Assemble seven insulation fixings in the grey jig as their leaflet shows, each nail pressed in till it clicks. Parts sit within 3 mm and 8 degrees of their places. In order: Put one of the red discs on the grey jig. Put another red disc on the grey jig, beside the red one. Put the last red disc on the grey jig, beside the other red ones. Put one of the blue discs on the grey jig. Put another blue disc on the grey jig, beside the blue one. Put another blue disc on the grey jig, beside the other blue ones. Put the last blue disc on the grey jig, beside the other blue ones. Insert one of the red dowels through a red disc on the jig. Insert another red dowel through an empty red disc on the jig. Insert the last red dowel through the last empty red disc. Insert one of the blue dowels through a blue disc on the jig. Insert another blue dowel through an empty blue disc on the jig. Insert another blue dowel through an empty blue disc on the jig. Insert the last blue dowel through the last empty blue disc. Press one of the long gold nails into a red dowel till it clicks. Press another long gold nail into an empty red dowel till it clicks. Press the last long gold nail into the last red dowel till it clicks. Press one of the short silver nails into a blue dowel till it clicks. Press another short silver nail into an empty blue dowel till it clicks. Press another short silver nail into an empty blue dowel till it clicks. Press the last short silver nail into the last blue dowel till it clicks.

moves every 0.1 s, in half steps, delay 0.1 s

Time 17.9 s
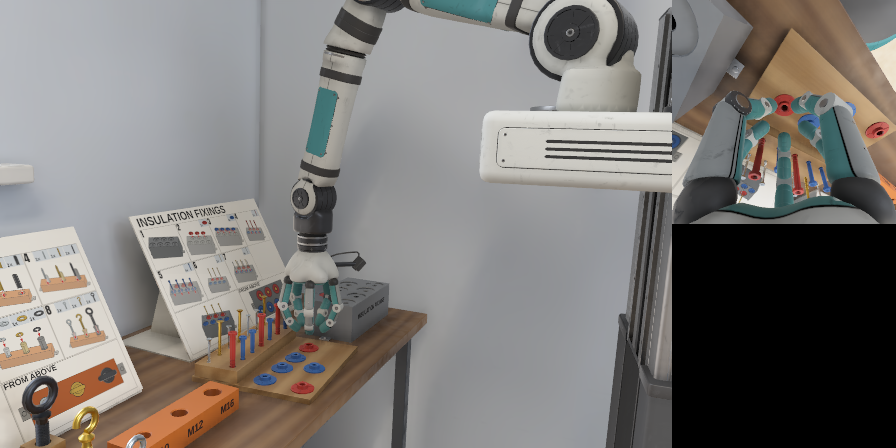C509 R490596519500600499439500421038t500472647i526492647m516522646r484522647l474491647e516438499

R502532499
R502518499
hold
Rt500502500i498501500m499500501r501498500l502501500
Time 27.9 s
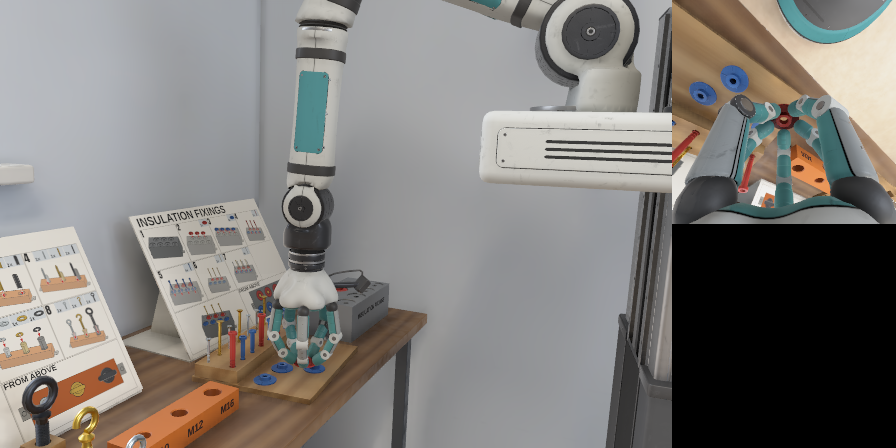C509 R490585475500600500439500421025t500480645i521493646m513517645r488516645l480493646e510420470

R517456579
R521484599
R521496605
R523498605
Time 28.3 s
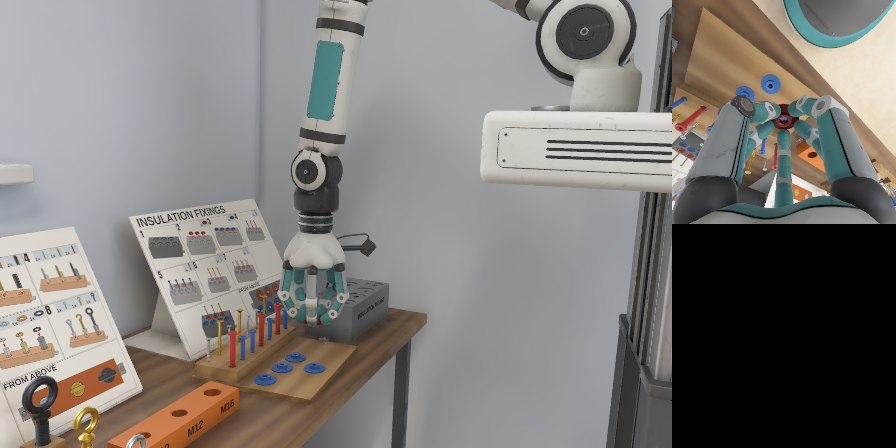C509 R493577490500600500439500421025t500480645i521493646m513517645r488516645l480493646e516416479

R522498603
R524498602
R523500605
R523500605
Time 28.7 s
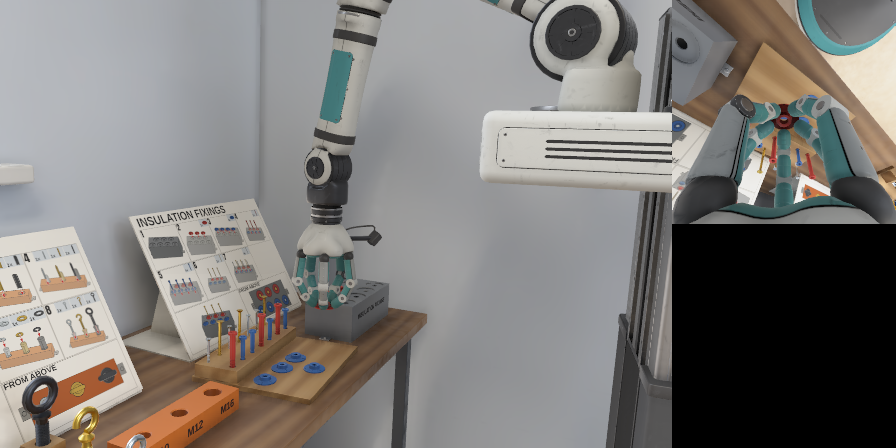C509 R498577516500600499439499421025t500480645i521493646m513517645r488516645l480493646e525418497

R522498603
R522498601
R522498603
R522498603
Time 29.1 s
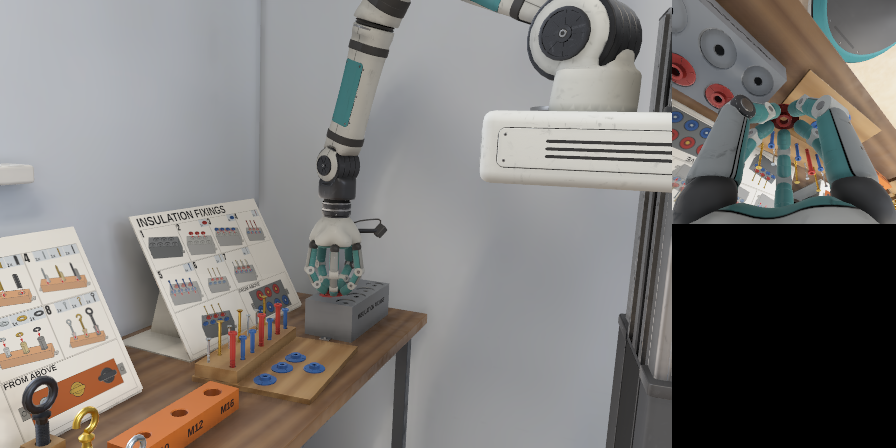C509 R503577539500600499439499421025t500480645i521493646m513517645r488516645l480493646e533423507

R522498603
R522498603
R522498603
R520500597
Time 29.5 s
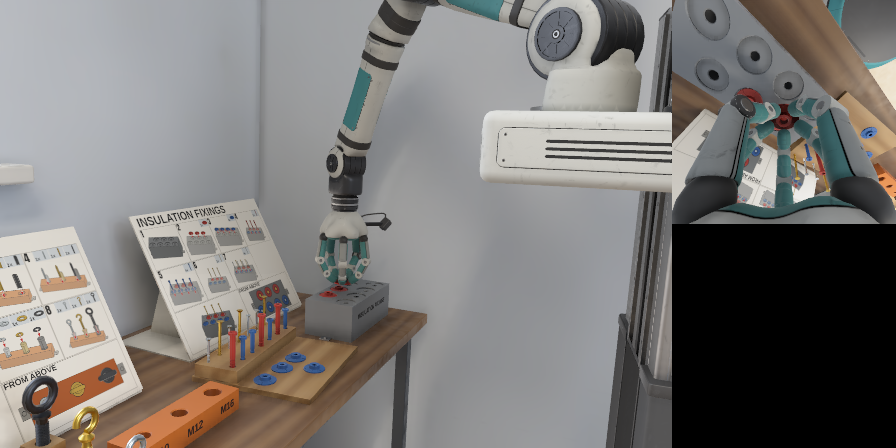C509 R507577562500600499439499421025t500480645i521493646m513517645r488516645l480493646e539430516

R518498587
R516502571
R510508550
R506508526
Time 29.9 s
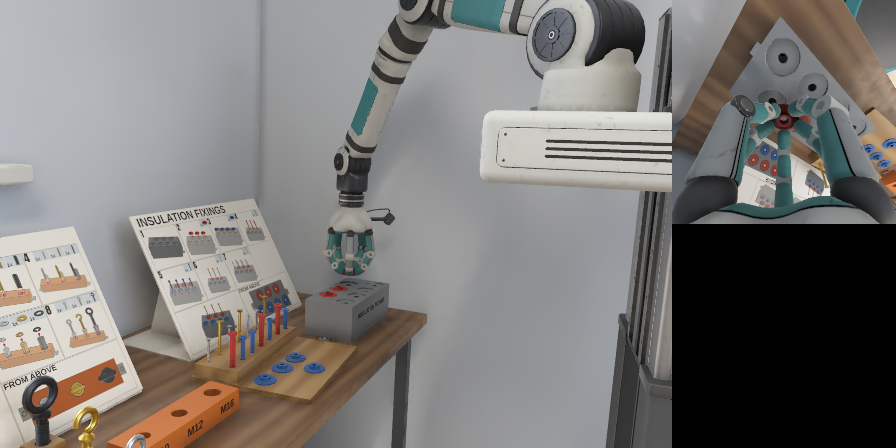C509 R511577578500600499439499421025t500480645i521493646m513517645r488516645l480493646e543437521

R503502507
hold
R501498497
hold
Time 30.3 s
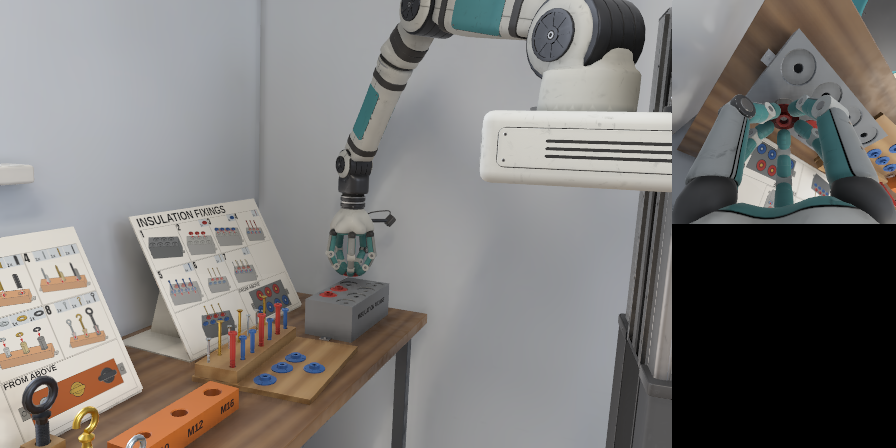C509 R511579582500600500439500421025t500480645i521493646m513517645r488516645l480493646e543439523

hold
hold
hold
R498496494
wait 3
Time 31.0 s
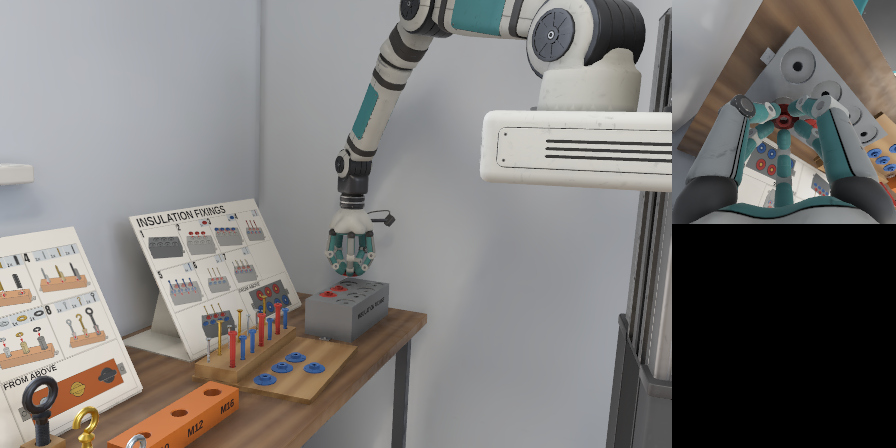C509 R511579582500600500439500421025t500480645i521493646m513517645r488516645l480493646e543439522

R500516496
R498530494
R498530494
R499516498
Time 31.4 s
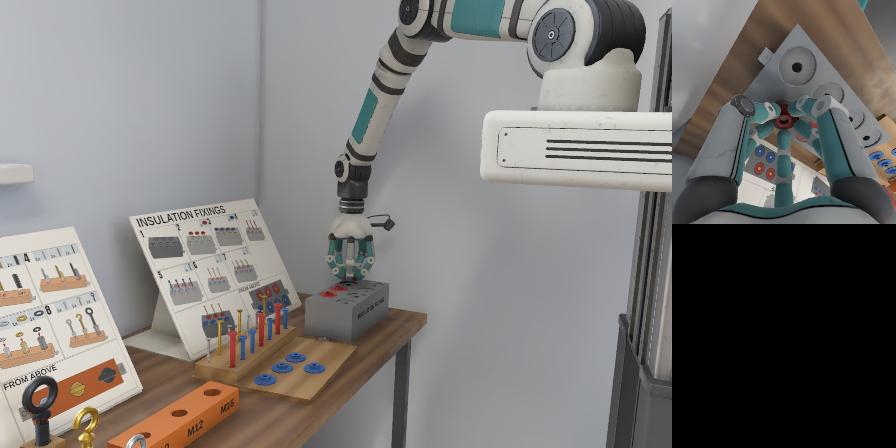C509 R511583581500600500439500421025t500480645i521493646m513517645r488516645l480493646e542443523

R501508497t500501500i496502498m498498499r502498499l503501499
Rt500497500i501500499m501502500r499502500l498500500
Rt500494501i504499501m503505501r497505501l495498501
Rt500494501i505499501r496506501l494498501
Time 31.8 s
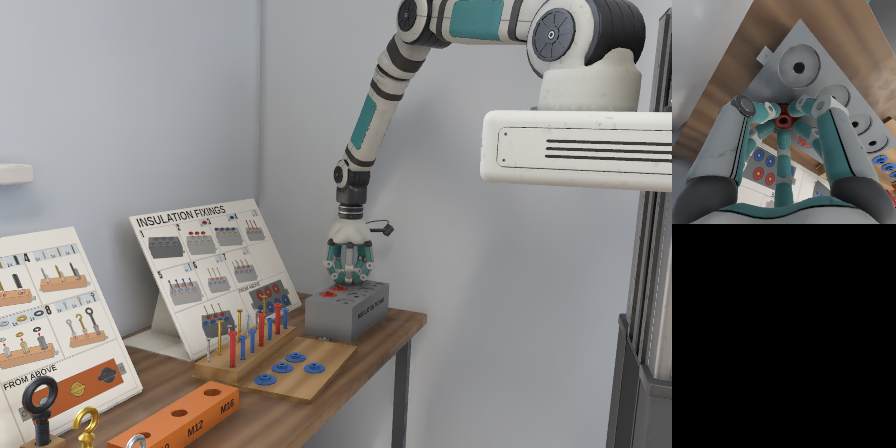C509 R510585581500600500439500421026t500478645i521492645m513517645r487516645l479493646e542444523

Rt500494501i506499501m504506502r496507502l494498501
R503496497t500494502i506499502m504506502r496506502l494499501
R501478491i506499502m503505502r497505502l494499502
R498458477t500497502i502500501l497500501
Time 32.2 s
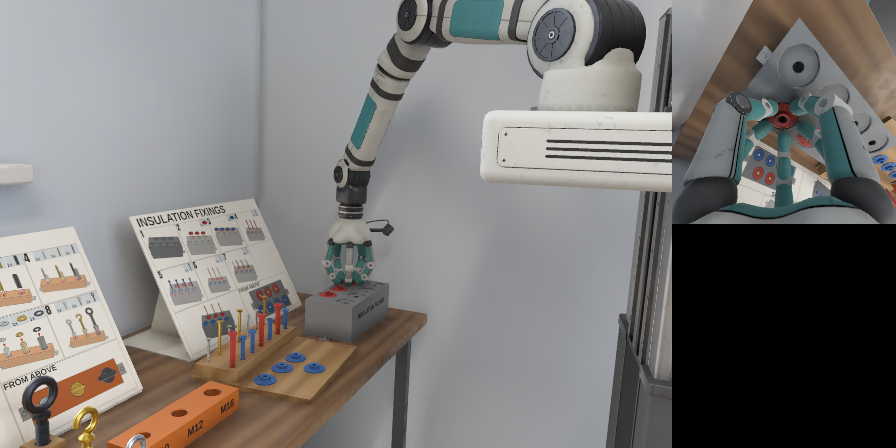C509 R510584581500600500439500421037t500474646i525492646m516521646r484522646l475492646e542444523

R491462443t500501500i499500500m500499500r500499500l501500500
R485478411m499498500r501498500
R481490396
R480496392
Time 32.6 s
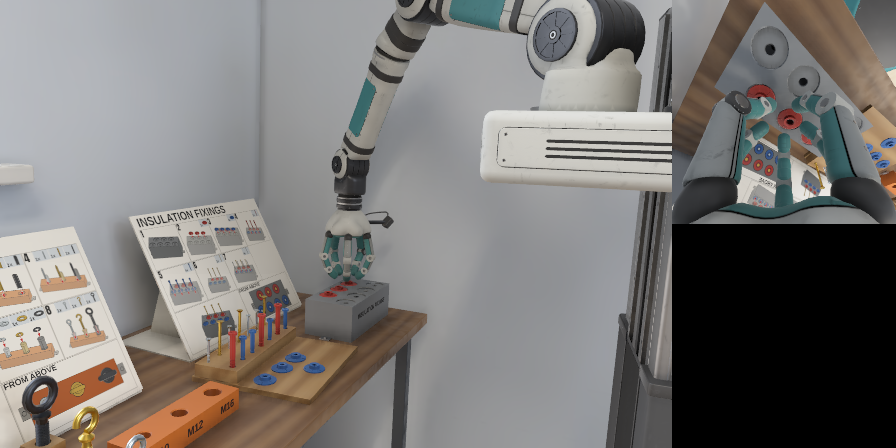C509 R508578567500600500439500421040t500472647i526491647m517523647r483523647l474491647e539430516

R481498389
R481498389498502501500
R481498389
R481498389
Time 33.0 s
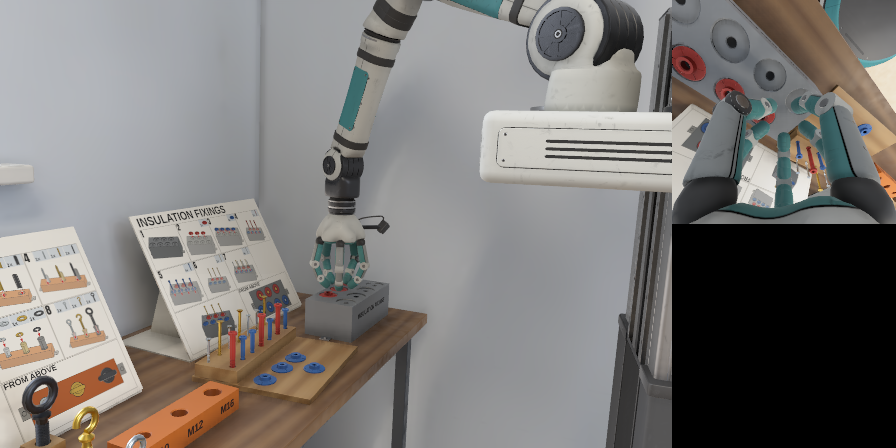C509 R504578546500600500439500421039t500473647i526491647m516522647r484522647l474491647e534424509

R481498389500500500500
R482500391
R480498392
R482498391498502501500
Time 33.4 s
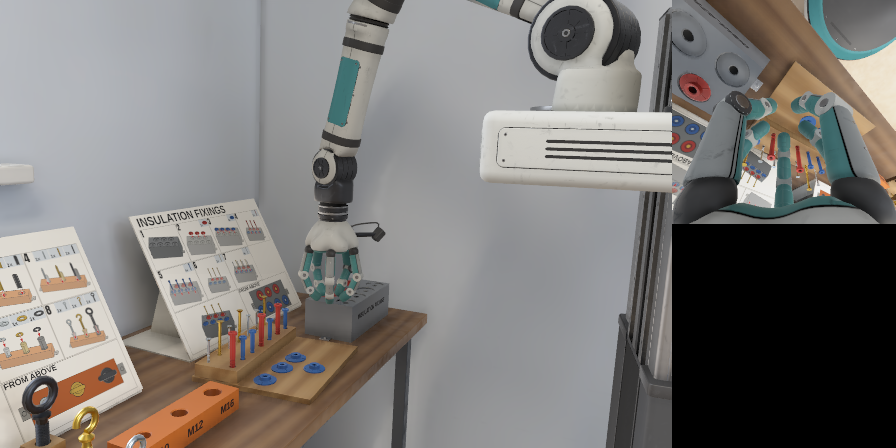C509 R499578519500600501438500421039t500473647i526491647m516522647r484522647l474491647e524418495

R483500399
R485502411
R490508435
R495514459
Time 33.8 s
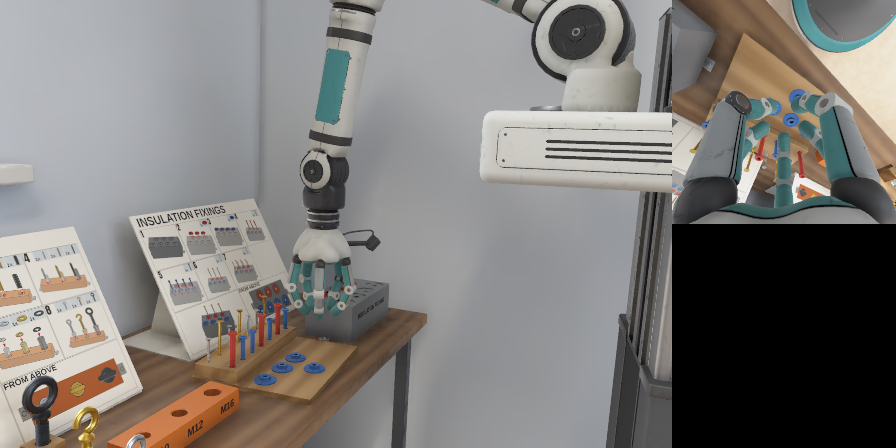C509 R495578498500600500438500422039t500473647i526491647m516522647r484522647l474491647e518417484

R499512481
hold
hold
hold
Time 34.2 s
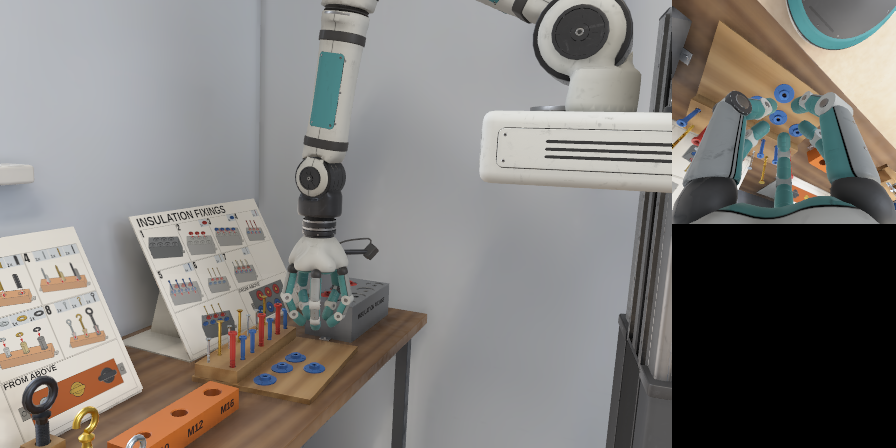C509 R494580494500600500437500422039t500473647i526491647m516522647r484522647l474491647e516419483

hold
hold
R503498503
hold
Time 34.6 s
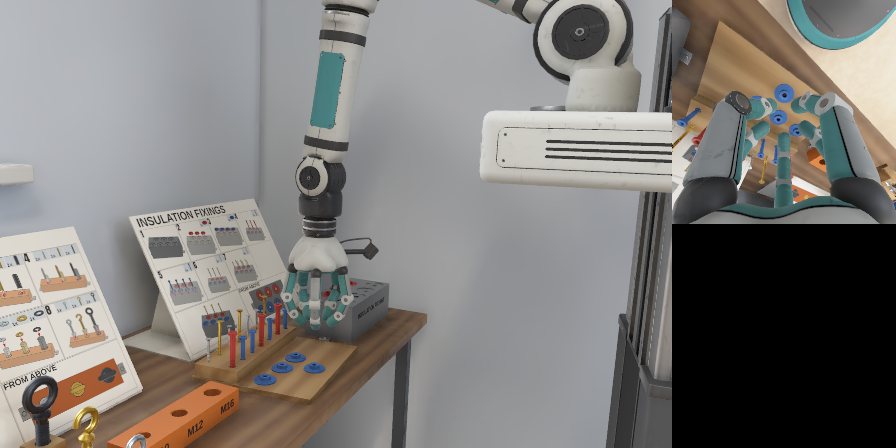C509 R494580495500600500438500422039t500473647i526491647m516522647r484522647l474491647e516419483

hold
hold
R500524500
R499550498
R499568498
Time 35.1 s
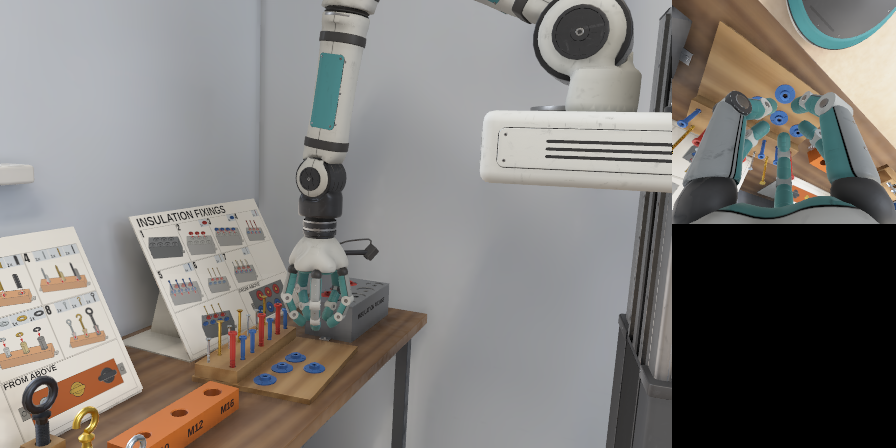C509 R494584494500600500438500422039t500473647i526491647m516522647r484522647l474491647e514424484

R502574499
R503568501
R503552501
R503532501
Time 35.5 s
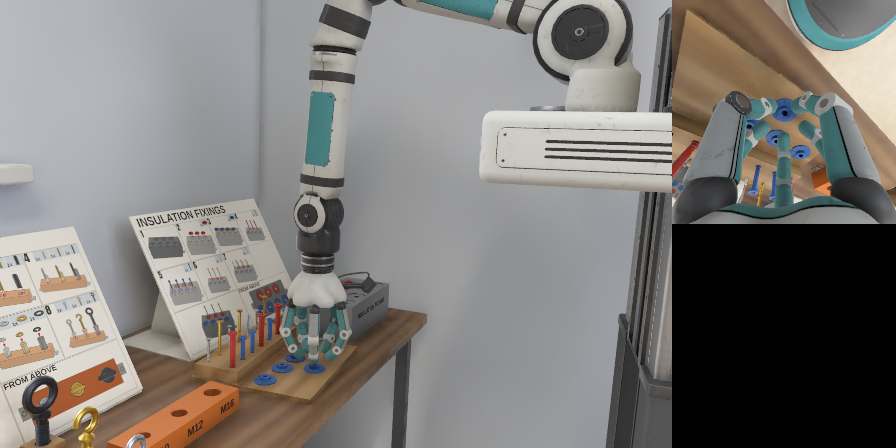C509 R494599495500600500438500422039t500473647i526491647m516522647r484522647l474491647e509437487

R502516499
Rt500502500i498501500m498498500r501498500l501501500
R502508499t500505500i495502500m497496500r503496500l504502500
hold
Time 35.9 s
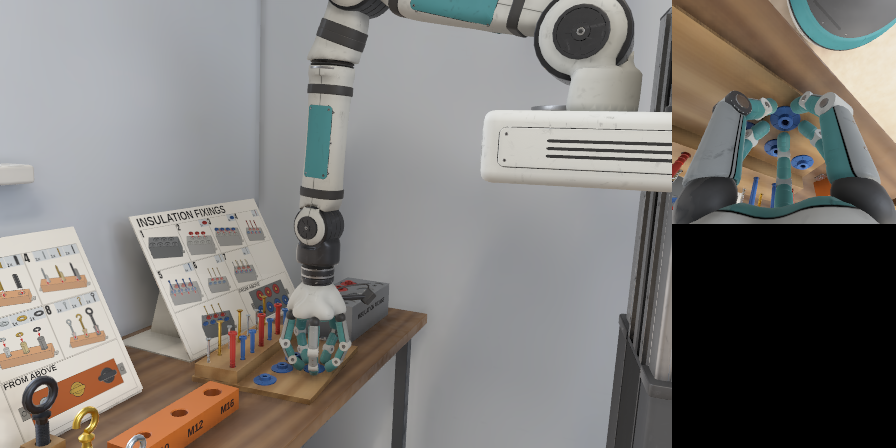C509 R494601494500600500438500422037t500473647i525491647m516521647r484521647l474492646e508438487

Rt500502499i498501499m498498499r502498499l502501499
Rt500504498i494502497m495494497r505494497l507502497
R504508500t500505498i493502497l507502497
R504504500r504494497
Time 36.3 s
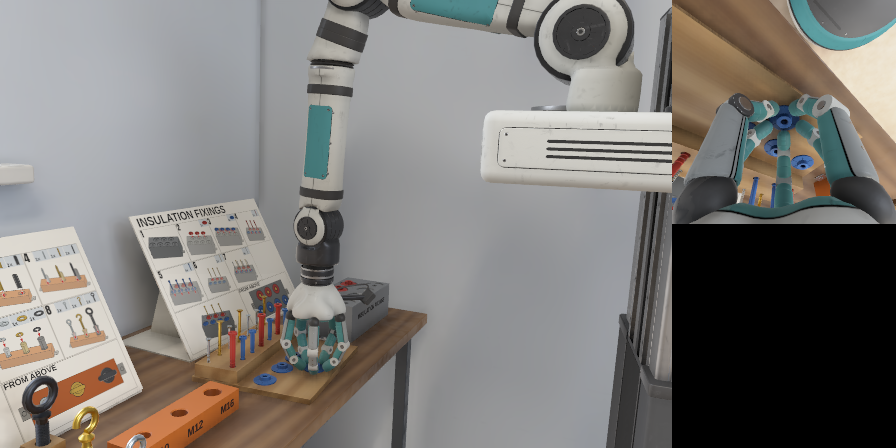C509 R494602494500600500438500422030t500477646i522493646m514518646r486519646l478493646e508438487

R504490500
R504470500m497496498
R504440500
R503418501
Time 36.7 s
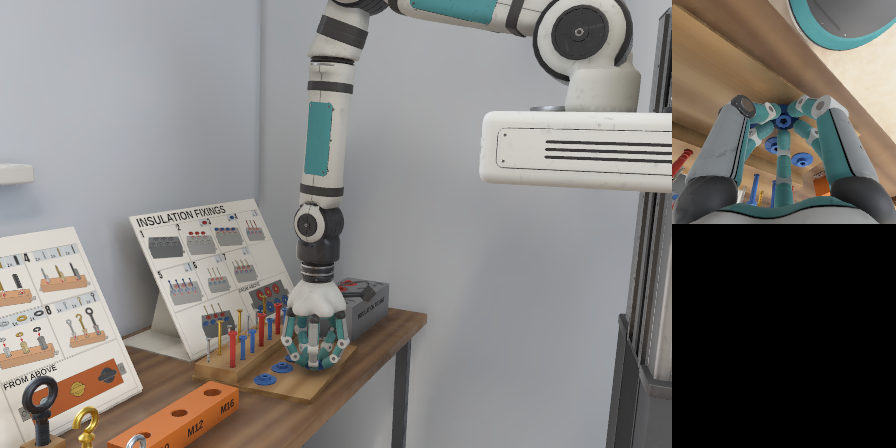C509 R494599495500600500438500422025t500480645i521493646m512516645r487517645l479493646e509436487

R505410513
R512412532
R520440563
R526472591
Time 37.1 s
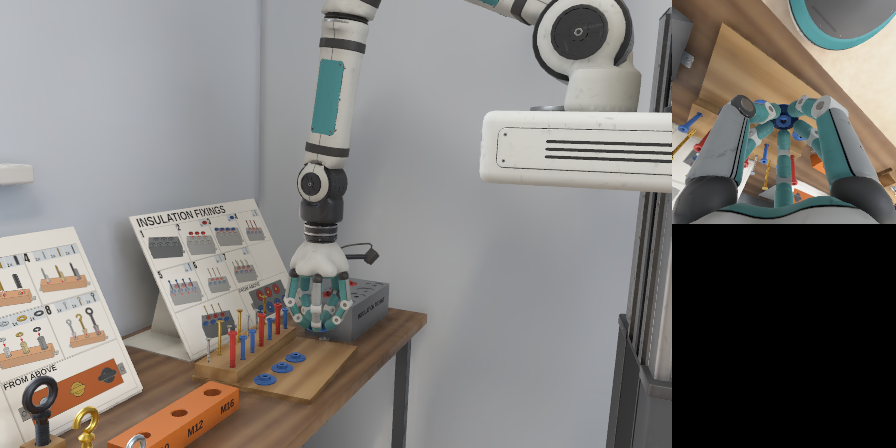C509 R495579499499600500438500422025t500480645i521493646m512516645r487517645l479493646e520417487

R530492602
R531496604
R532498601
R532500599
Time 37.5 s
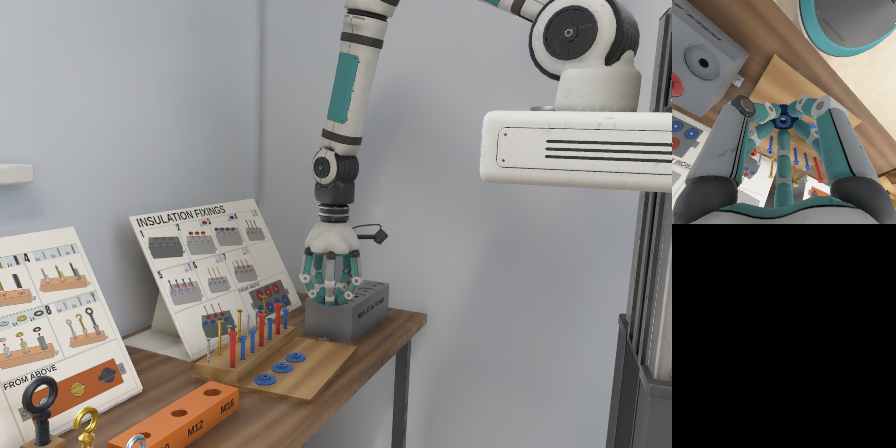C509 R501577519500600499438499422025t500480645i521493646m512516645r487517645l479493646e526418497

R529500592
R525500582
R519504561
R512510538
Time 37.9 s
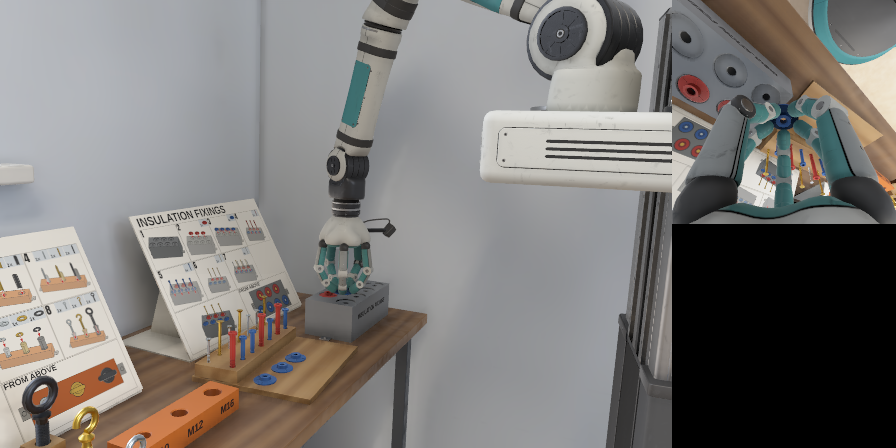C509 R507577541499600499438499422025t500480645i521493646m512516645r487517645l479493646e535422509

R506508517
hold
hold
hold
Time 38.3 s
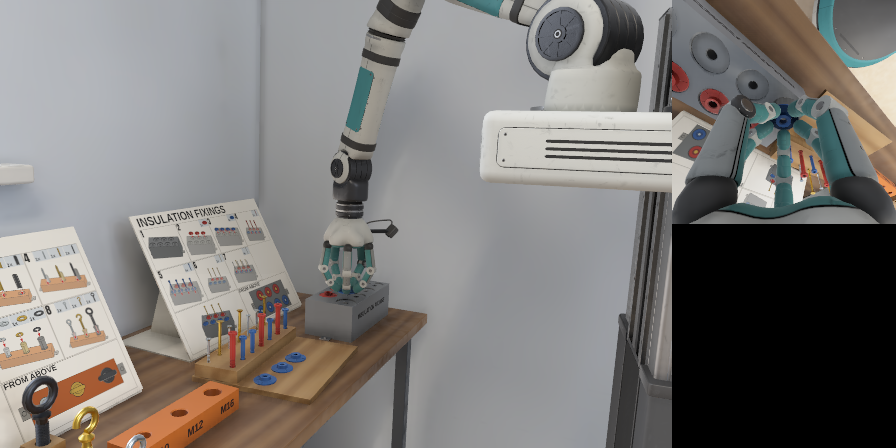C509 R508579545500600499438499422025t500480645i521493646m512516645r487517645l479493646e535424510

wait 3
R501498497
hold
R501498497
hold
hold
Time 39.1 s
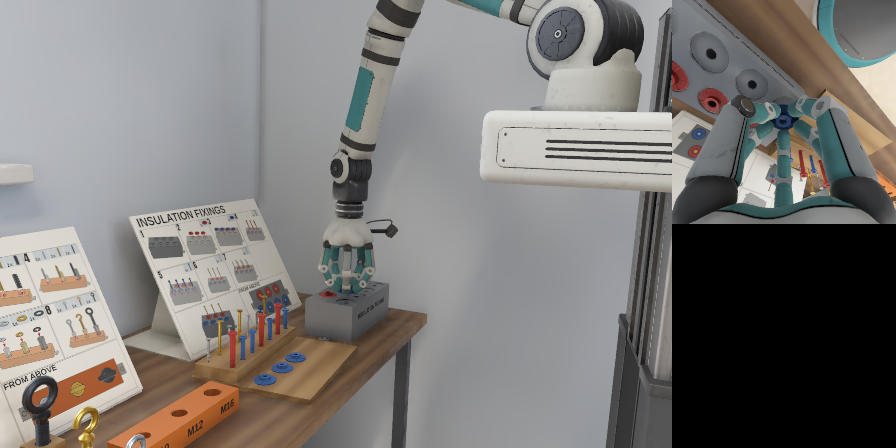C509 R508579544500600500438500422025t500480645i521493646m512516645r487517645l479493646e535424510

R501516497
R500530496
R500528496
R500518500
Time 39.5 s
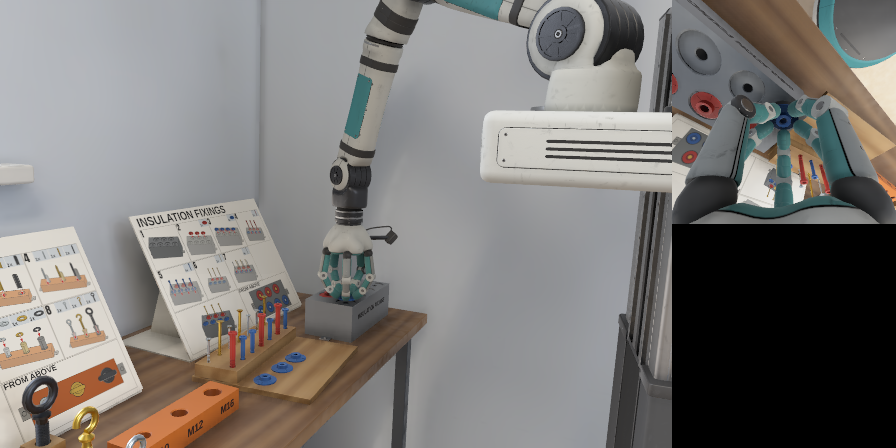C509 R508584544500600500438500422025t500480645i521493646m512516645r487517645l479493646e534428511

R502508499t500500499i497501499m499499499r502498499l503501499
Rt500496500i502500500m502502500r499502500l498500500
Rt500494501i505499501m504505501r497505501l496499501
Rt500494502l495498501
